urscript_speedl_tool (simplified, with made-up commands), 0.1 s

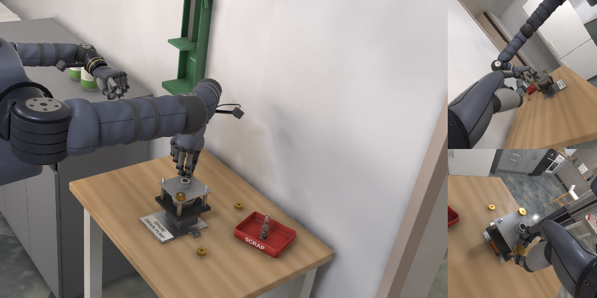R 6 824 1298, 0 100 0, -42 1 -91, 19, tips 15 31 124, 24 64 125, 6 65 125, -10 40 65, -21 39 59. L -231 758 1515, 43 77 -47, -52 64 57, 0, tips 32 -78 95, 29 -109 121, 6 -40 64, -10 -38 59, -22 -37 55. Camera 958, 6 50 86, 99 -12 0

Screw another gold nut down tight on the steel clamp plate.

right: speedl(in_tool([-0.001, -0.003, 0.002, 0.00, 0.02, 1.98]), a=5)
right: rq_move(249)
right: set_thumb([-0.001, -0.016, 0.007])
right: set_index([0.000, 0.000, 0.000])
right: set_middle([0.000, 0.000, 0.000])
right: set_ring([0.000, 0.000, 0.000])
right: set_little([0.000, 0.000, 0.000])
left: speedl(in_tool([0.000, 0.000, 0.000, 0.00, 0.00, 0.00]), a=5)
left: rq_move(255)
left: set_thumb([0.000, 0.000, 0.000])
left: set_index([0.000, 0.000, 0.000])
left: set_middle([0.000, 0.000, 0.000])
left: set_ring([0.000, 0.000, 0.000])
left: set_little([0.000, 0.000, 0.000])
